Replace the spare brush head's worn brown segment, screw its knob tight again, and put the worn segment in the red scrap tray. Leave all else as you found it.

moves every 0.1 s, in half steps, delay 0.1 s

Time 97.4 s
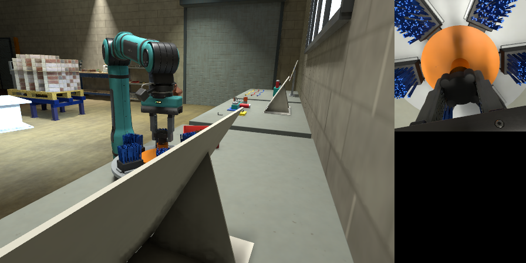C516 R475555421500600500404500526038

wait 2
R496496503500530500500
R496498503500560500500
R496498503500598500500
R496498503500620500500
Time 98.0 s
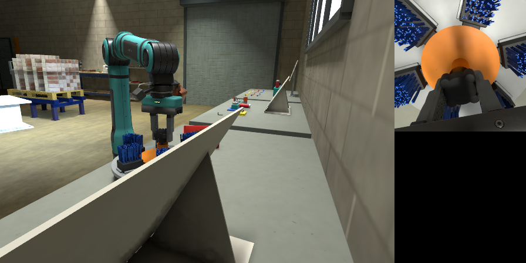C516 R475555421500600500411500545038

R496498503500634500500
R496498503500640500500
R496498503500642500500
R496498503500642500500
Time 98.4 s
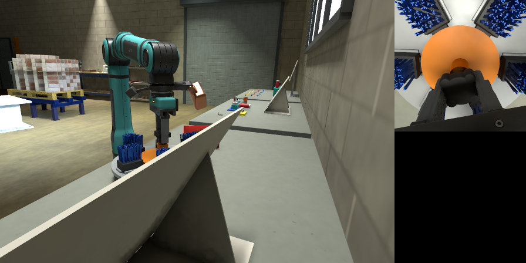C516 R475555421500600500468500595038

R496498503500642500500
R496498503500642500500
R496498503500642500500
R496498503500642500500
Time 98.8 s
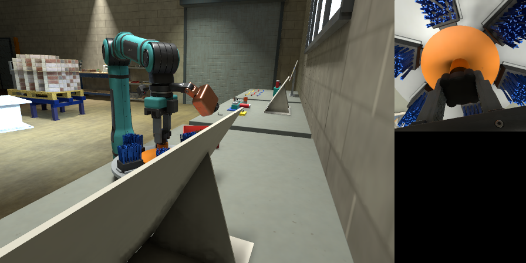C516 R475555421500600500549500587038

R496498503500642500500
R496498503500642500500
R496498503500642500500
R496498503500642500500
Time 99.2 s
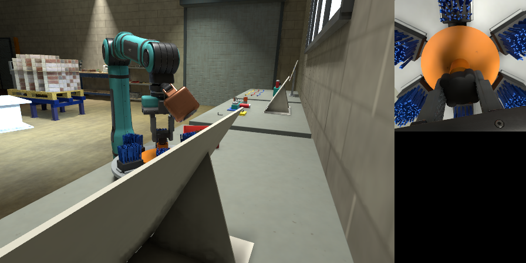C516 R475555421500600500598500522038

R496498503500642500500
R496498503500642500500
R496498503500640500500
R496498503500640500500
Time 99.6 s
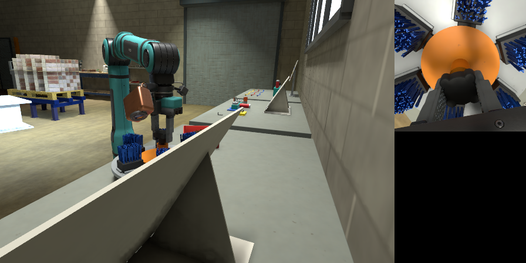C516 R475555421500600500587500451038

R496498503500640500500
R496498503500638500500
R496498503500624500500
R496498503500602500500
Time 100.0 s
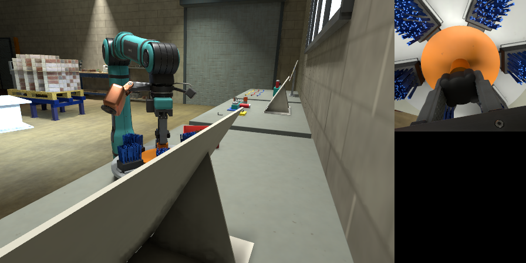C516 R475555421500600500514500401038

R496498503500568500500
R496498503500538500524
R496498503500516500500
hold
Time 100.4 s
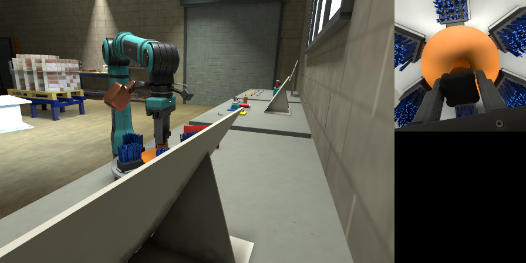C516 R475555421500600500475500403044

hold
R499498502500496500500
R499496502500470500500
R499496502500438500500
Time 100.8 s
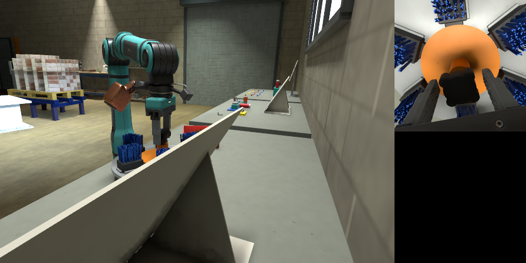C516 R475555421500600500474500403062

R499498502500402500500
R499498502500378500500
R499498502500366500500
R499496502498360499500
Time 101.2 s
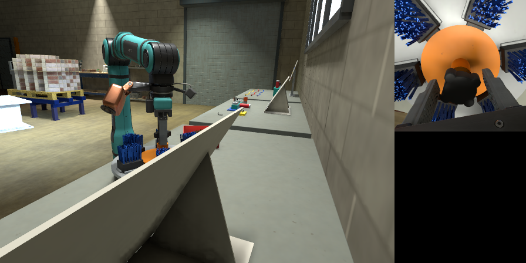C516 R475555421500600501531501405062

R498496504498360499500
R498496504498358499500
R498498504500360500500
R499498502501360498500
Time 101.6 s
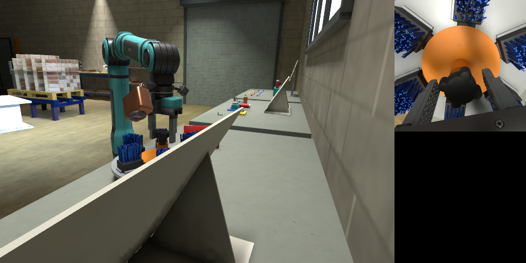C516 R475555422499600500591501459062

R497498501501360498500
R497498501501360498500
R497498501499358497500
R499498502501360498500
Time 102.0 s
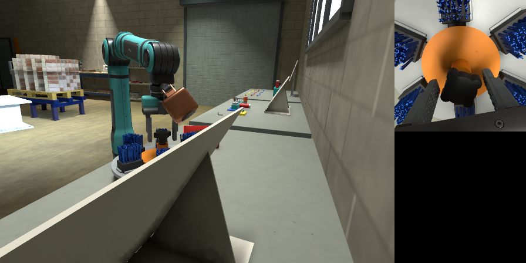C516 R475555421499600500592501539062

R499496502501360498500
R499498502500360500500
R499498502500358500500
R498498504501358498500
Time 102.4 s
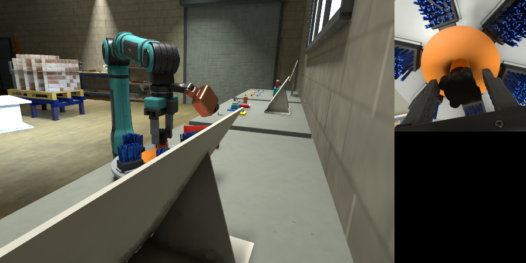C516 R475555421500600500532500595062

R498498504501360498500
R498498504501360498500
R499498502500360500500
R499498502500362500500
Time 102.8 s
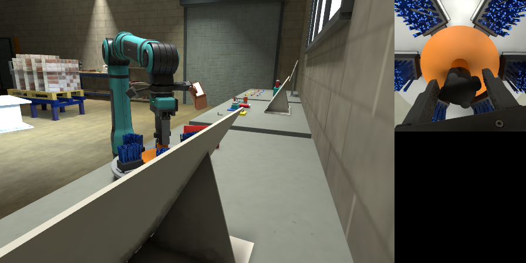C516 R475555422501600500452501587062

R497498501502376501500
R497496501502396501500
R497496501499434502500
R499498502499468502500
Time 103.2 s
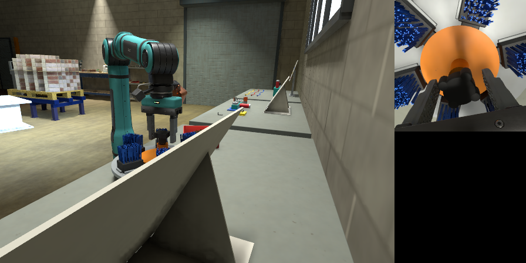C516 R475555421501600500406500535062

hold
R499498502500498500465
hold
hold
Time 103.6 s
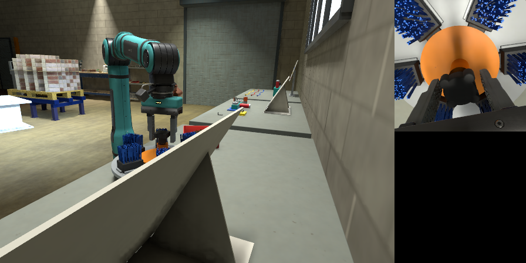C516 R475555421500600500404500527045

hold
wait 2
R498496504500528500500
R498498504500560500500
R498498504500598500500
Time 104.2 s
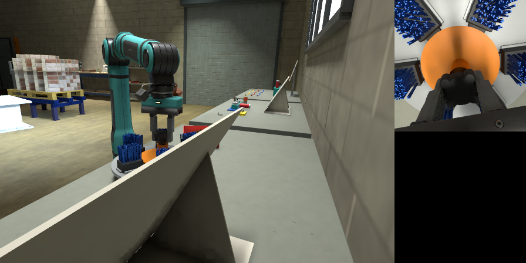C516 R475555421500600500404500529038

R498498504500620500500
R498498504500634500500
R498498504500640500500
R498498504500640500500
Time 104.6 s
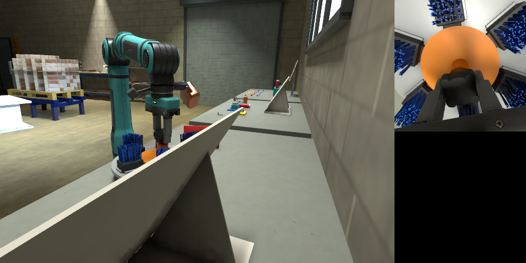C516 R475555421500600500441500581038

R499498502500640500500
R499498502500640500500
R499498502500642500500
R499498502500642500500
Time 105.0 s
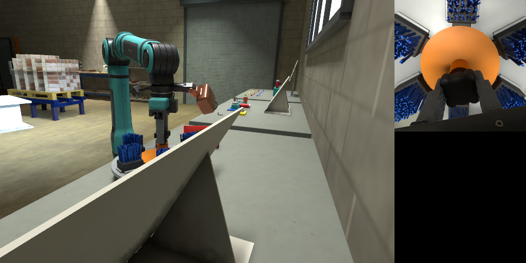C516 R475555421500600500520500598038

R499498502500642500500
R497498501500640500500
R497498501499640502500
R497498501499640502500
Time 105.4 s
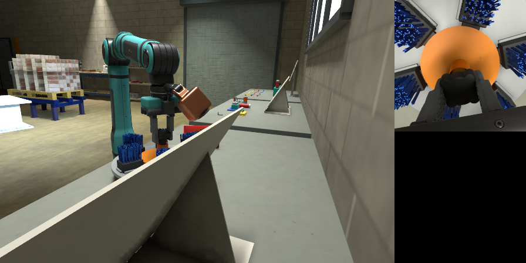C516 R475555422500600500586500551038

R497498501499640502500
R497498501499640502500
R497498501499642502500
R497498501499642502500
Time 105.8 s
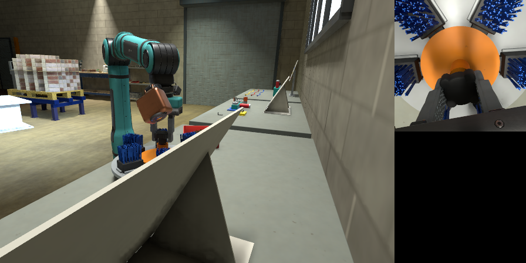C516 R476555421500600500596500471038

R496498503500642500500
R496498503500640500500
R496498503502638501500
R496498503502622501500
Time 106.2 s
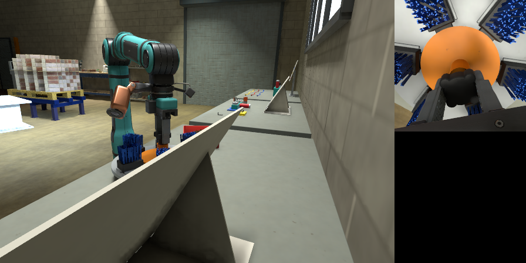C516 R476555421500600500542500409038

R496498503502600501500
R496498503502566501500
R496498503500538500524
hold
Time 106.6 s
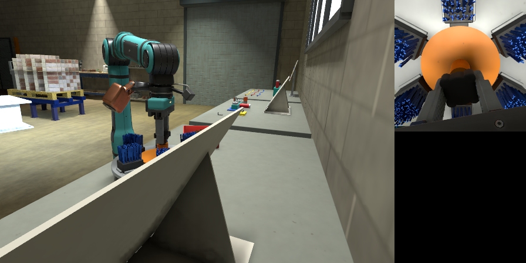C516 R476555421500600500480500402038

R498498504500506500500
R499498502
R499498502502496501500
R499496502500470500500
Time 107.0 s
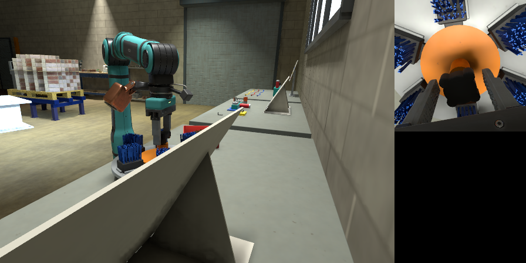C516 R475555422500600500473500404062

R499496502500438500500
R499496502500402500500
R499498502500378500500
R499498502500364500500
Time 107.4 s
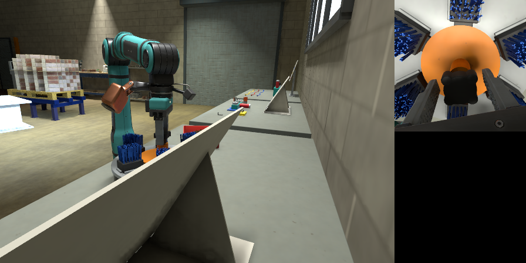C516 R475555421500600500502500400062

R498498504498360499500
R496496503498360499500
R496498503498360499500
R499498502500360500500
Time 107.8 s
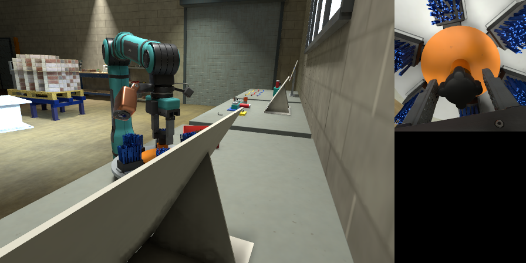C516 R475555421500600500566501425062

R499498502500358500500
R499498502501358498500
R496496503501360498500
R496496503501360498500
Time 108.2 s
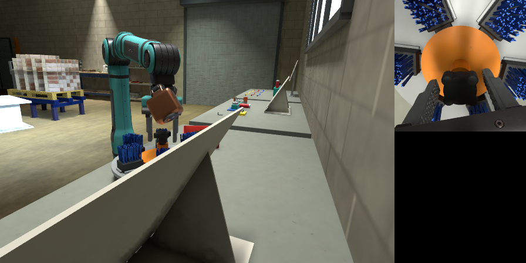C516 R475555421499600500600501499062

R499496502501360498500
R499498502501360498500
R499498502501360498500
R499498502501360498500
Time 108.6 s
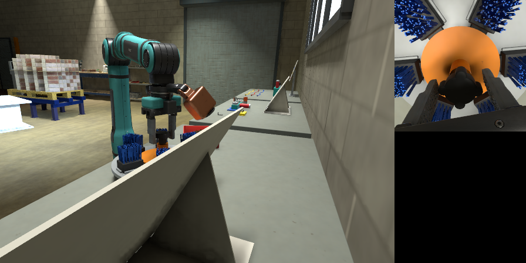C516 R475555421499600500568500573062

R499498502500358500500
R499498502500358500500
R499498502500360500500
R496498503501360498500
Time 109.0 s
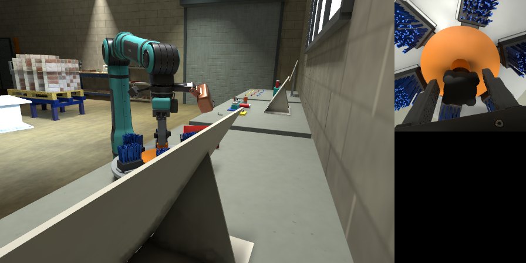C516 R475555421500600499481500598062

R497498501502362501500
R499498502502376501500
R499498502502396501500
R499498502500434500500
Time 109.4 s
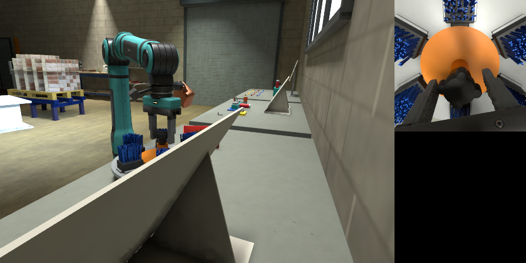C516 R475555421500600500416500554062

hold
hold
R498496504500498500465
hold
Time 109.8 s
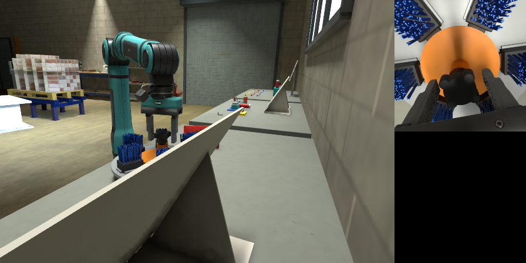C516 R475555421500600500404500527062

R498498504500500500500
hold
hold
hold
R497498501500528500500
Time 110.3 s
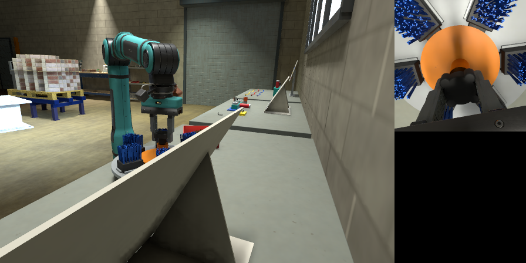C516 R475555421500600500404500527038

R497498501500560500500
R497498501500598500500
R497498501500622500500
R496498503500636500500
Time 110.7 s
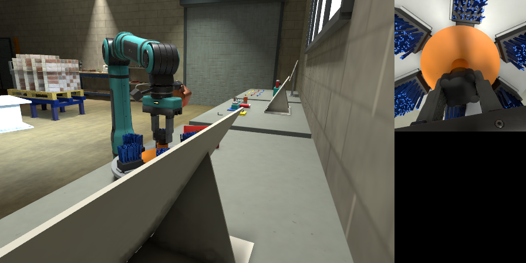C516 R476555421500600500420500559038

R496498503500640500500
R496498503500642500500
R496498503500642500500
R496498503500642500500
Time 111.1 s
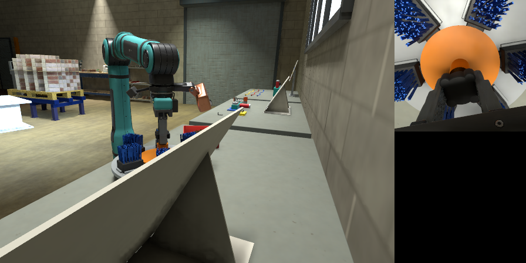C516 R476555421500600500489500599038

R496498503500642500500
R496498503500642500500
R496498503500642500500
R496498503500642500500
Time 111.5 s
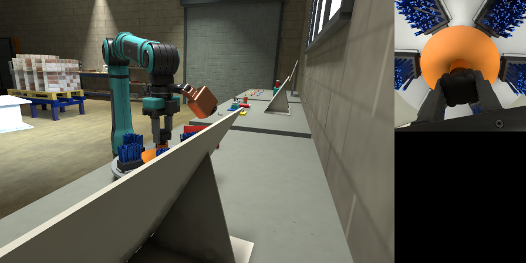C516 R476555421500600500566500575038

R496498503500642500500
R496498503500642500500
R496498503500642500500
R496498503500642500500
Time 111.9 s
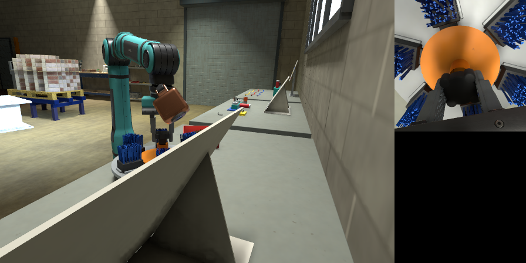C516 R475555421500600500599500513038

R496498503500644500500
R496498503500644500500
R496498503500642500500
R498498504500642500500
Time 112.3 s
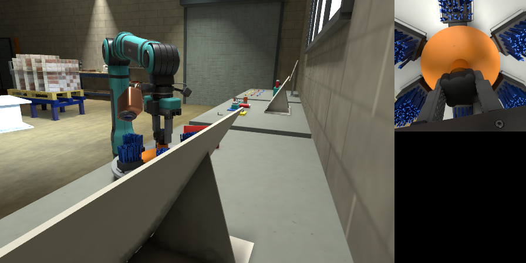C516 R475555421500600500568500427038

R498498504500638500500
R498498504500624500500
R496498503500602500500
R496498503500570500500
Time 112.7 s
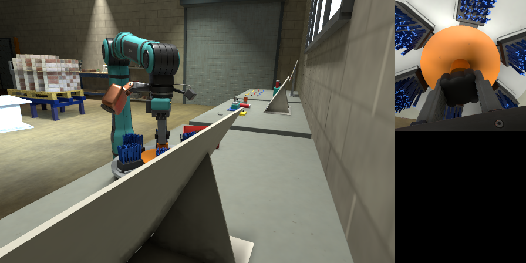C516 R475555421500600500498500400038

R496498503500540500524
R496498503500518500500
R499498502
hold
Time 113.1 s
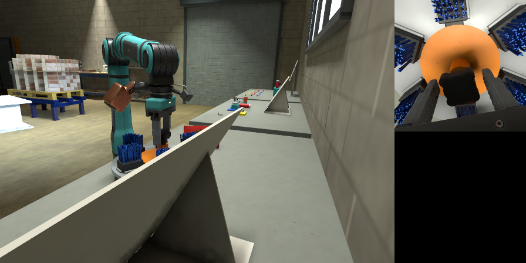C516 R475555422500600500474500403062

R499498502500496500500
R499498502500470500500
R498498504500438500500
R499498502500402500500
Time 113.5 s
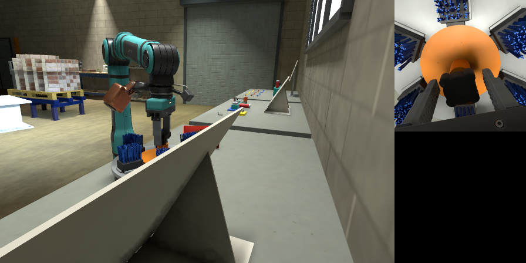C516 R475556421500600500482500402062

R499498502500378500500
R497496501498366499500
R498496504498360499500
R498496504498360499500
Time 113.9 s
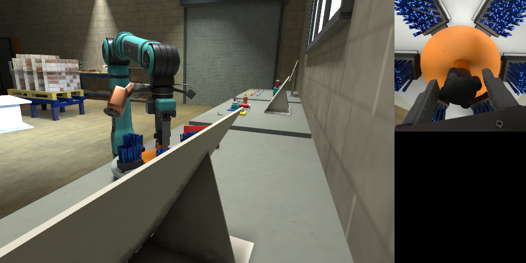C516 R475556421499600500550501413062

R498498504500360500500
R499498502500360500500
R497498501501360498500
R497498501501358498500
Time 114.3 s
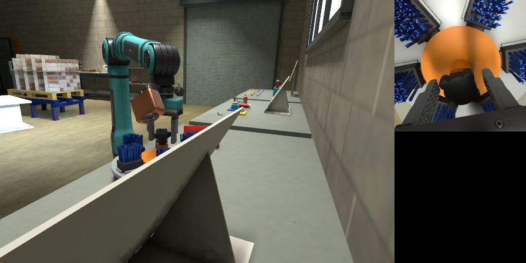C516 R475556421499600500598501478062

R497498501501360498500
R499498502501360498500
R499496502501360498500
R498496504501360498500
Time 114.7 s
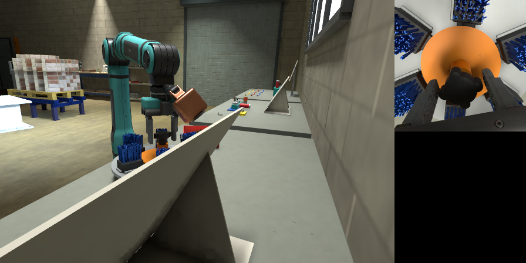C516 R475556421499600500582500558062

R498498504501358498500
R498498504501360498500
R499498502500360500500
R499498502500360500500
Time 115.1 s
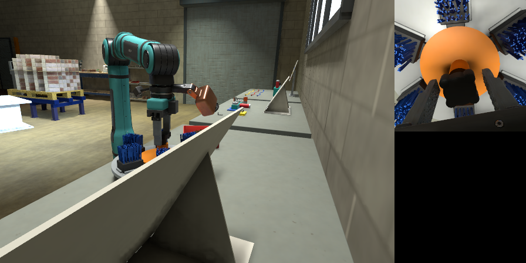C516 R475556422500600500512500599062

R499498502500358500500
R497498501501358498500
R497498501503362499500
R497498501502376501500
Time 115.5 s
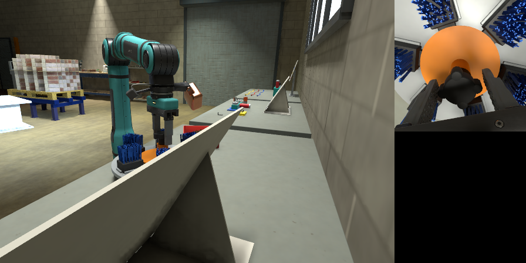C516 R475556422500600499442501582062

R499498502500398500500
R499496502500434500500
hold
hold
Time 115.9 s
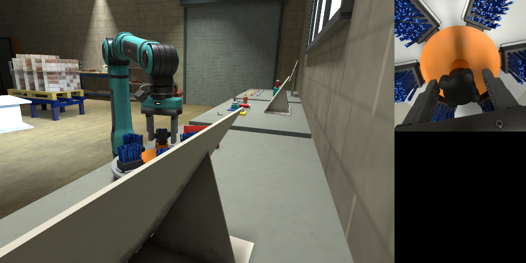C516 R475556421501600500404501529062

R499498502499498502465
hold
hold
hold
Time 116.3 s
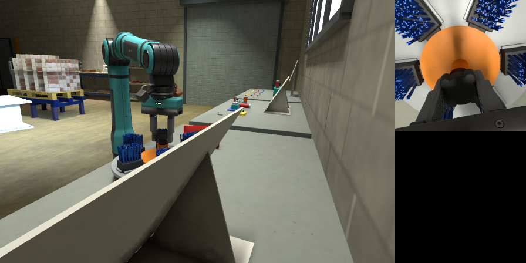C516 R475555421500600500404500526038

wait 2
R498498504500528500500
R498498504500560500500
R498498504500598500500
R498498504500620500500
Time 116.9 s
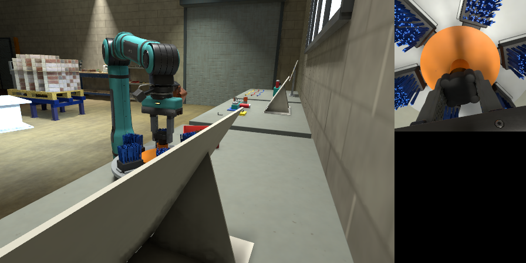C516 R475556421500600500411500545038

R498498504500634500500
R498498504500640500500
R498498504500640500500
R499498502500640500500
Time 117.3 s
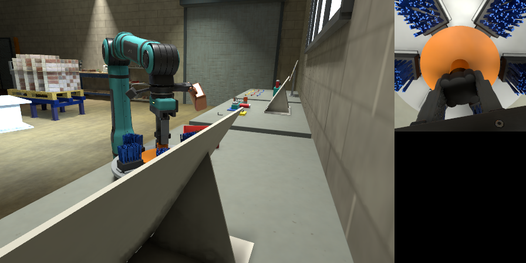C516 R475556421500600500459500591038

R499498502500640500500
R499498502500642500500
R499498502500642500500
R499498502500640500500
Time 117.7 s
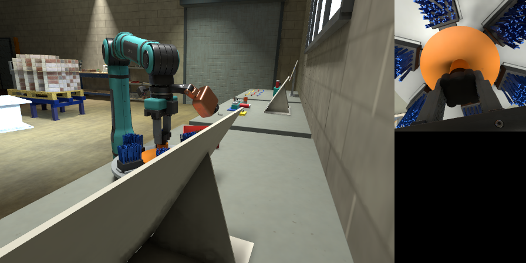C516 R475556421500600500549500587038

R497498501500640500500
R497498501500640500500
R497498501499642502500
R497498501499642502500
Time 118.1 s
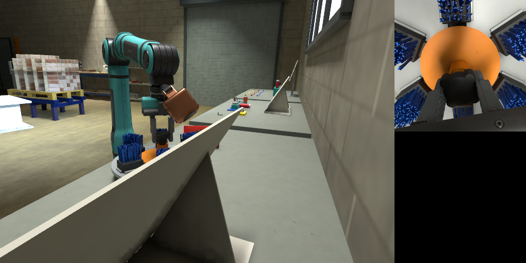C516 R475556421500600500598500522038

R497498501500640500500
R497498501500640500500
R497498501500640500500
R496498503500642500500
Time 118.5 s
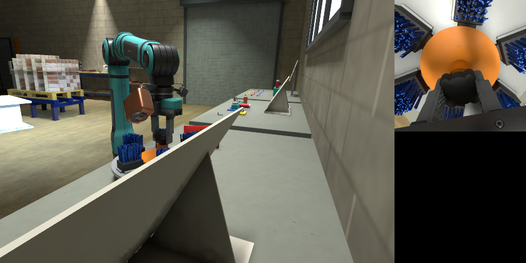C516 R476556421500600500582500443038

R496498503500642500500
R496498503500638500500
R496498503502622501500
R496498503502600501500
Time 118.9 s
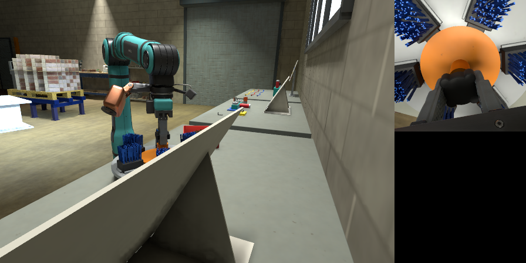C516 R476556421500600500513500401038

R496498503502568501500
R496498503502538501524
R496498503500516500500
hold
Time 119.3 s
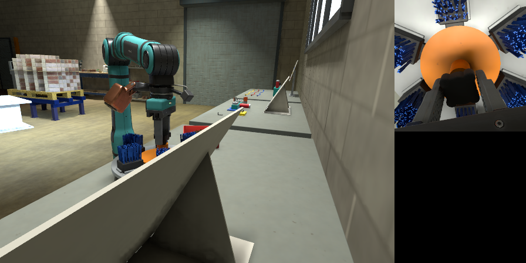C516 R475556421500600500474500403055

hold
R499498502502496501500
R499498502502476501500
R499498502500450500500
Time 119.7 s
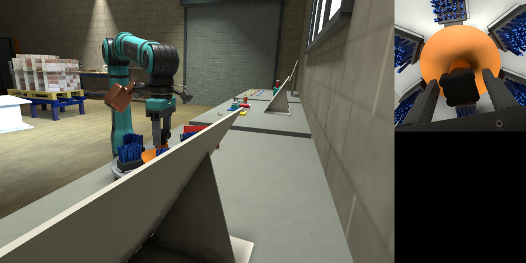C516 R475556421500600500474500403062

R499498502500416500500
R498498504500392500500
R499498502500376500500
R499496502498370499500
